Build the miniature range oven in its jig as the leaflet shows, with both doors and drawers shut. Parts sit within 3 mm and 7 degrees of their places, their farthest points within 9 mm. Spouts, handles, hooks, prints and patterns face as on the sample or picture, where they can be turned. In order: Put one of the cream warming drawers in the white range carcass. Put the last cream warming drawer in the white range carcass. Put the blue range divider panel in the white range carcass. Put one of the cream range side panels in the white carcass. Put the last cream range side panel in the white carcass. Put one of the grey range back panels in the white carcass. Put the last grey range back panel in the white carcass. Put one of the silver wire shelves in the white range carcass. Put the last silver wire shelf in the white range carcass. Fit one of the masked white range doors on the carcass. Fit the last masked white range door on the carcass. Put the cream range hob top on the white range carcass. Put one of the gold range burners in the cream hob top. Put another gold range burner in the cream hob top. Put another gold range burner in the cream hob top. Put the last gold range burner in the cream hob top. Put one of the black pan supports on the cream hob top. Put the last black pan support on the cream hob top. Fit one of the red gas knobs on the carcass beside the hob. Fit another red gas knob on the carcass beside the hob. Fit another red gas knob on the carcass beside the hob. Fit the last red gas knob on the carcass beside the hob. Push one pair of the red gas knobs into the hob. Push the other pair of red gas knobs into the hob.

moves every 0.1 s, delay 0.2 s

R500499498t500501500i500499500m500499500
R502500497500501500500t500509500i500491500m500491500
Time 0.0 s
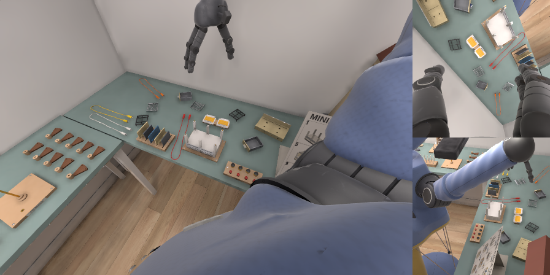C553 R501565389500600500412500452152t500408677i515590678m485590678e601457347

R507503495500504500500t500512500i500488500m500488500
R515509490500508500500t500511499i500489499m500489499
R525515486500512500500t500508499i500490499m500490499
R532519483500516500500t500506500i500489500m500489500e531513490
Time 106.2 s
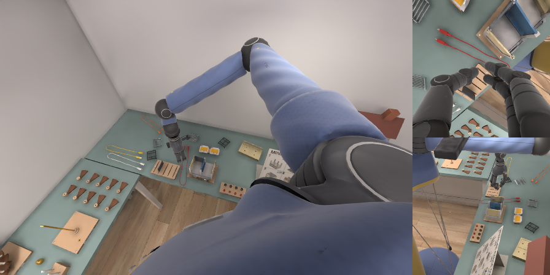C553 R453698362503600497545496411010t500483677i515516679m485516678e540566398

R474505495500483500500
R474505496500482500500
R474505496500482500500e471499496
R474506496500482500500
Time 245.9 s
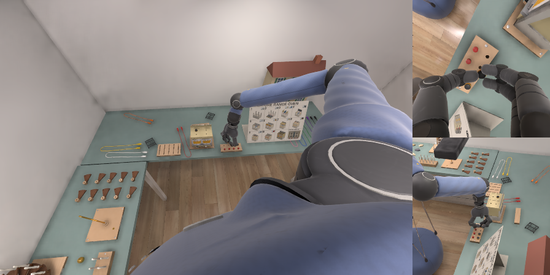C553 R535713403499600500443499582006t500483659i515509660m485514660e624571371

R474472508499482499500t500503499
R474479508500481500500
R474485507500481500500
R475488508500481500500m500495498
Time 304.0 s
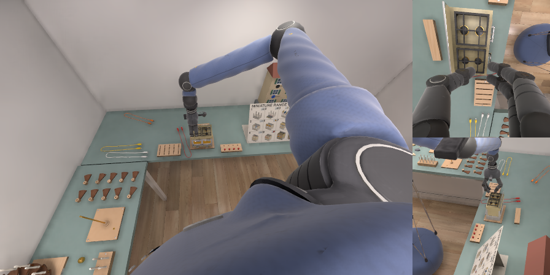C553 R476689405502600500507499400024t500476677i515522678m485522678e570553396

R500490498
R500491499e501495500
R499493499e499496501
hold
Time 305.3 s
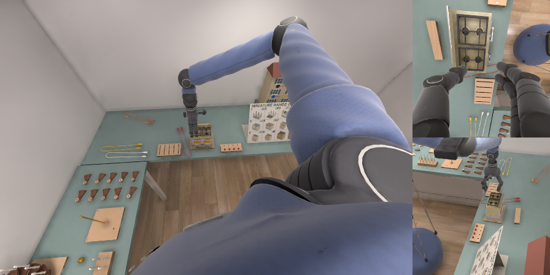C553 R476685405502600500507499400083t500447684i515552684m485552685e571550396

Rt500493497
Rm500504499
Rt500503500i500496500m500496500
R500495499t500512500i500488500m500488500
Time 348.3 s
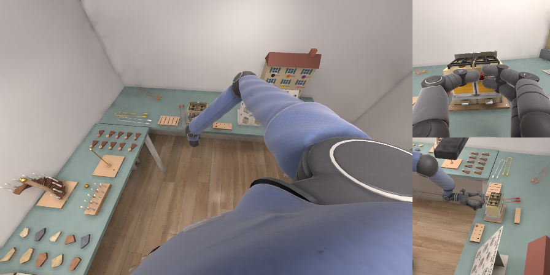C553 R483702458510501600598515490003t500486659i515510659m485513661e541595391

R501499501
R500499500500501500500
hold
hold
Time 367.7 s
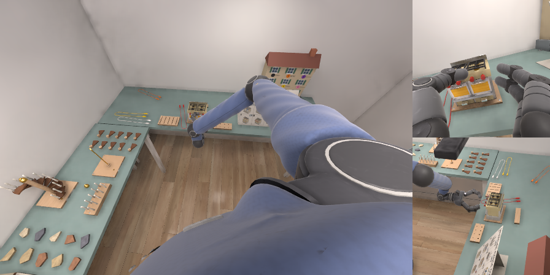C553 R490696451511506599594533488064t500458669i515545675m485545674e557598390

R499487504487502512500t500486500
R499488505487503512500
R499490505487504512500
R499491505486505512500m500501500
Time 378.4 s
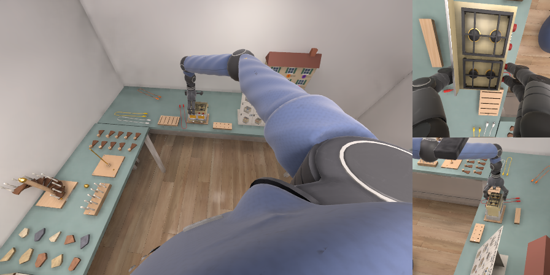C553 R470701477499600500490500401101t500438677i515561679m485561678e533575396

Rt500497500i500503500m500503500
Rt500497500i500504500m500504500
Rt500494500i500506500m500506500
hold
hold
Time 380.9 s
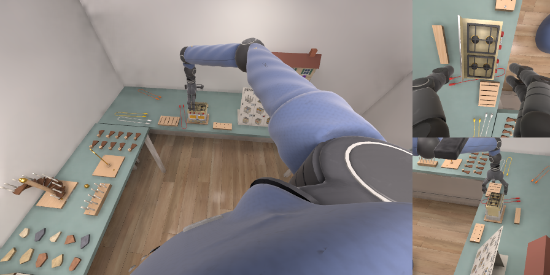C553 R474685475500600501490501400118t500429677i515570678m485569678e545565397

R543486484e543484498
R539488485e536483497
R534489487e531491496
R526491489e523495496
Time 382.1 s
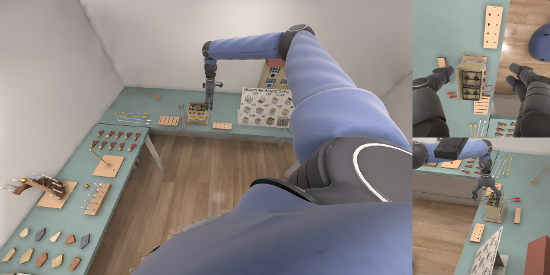C553 R504677465499600500490500401118t500429677i515570678m485569678e578555394

hold
R499498498
hold
hold
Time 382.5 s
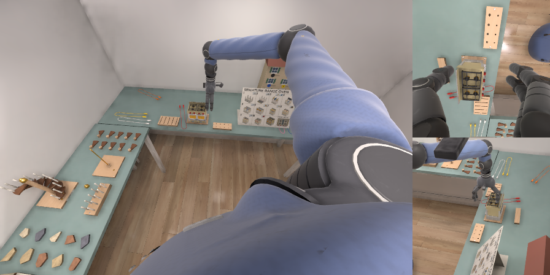C553 R504677465500600500490500401118t500429677i515570678m485569678e579555394

hold
hold
hold
hold
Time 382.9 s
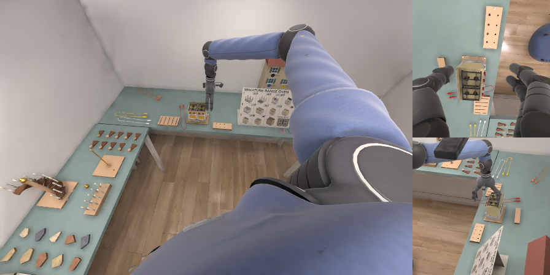C553 R504677465500600500490500401118t500429677i515570678m485569678e579555394

done
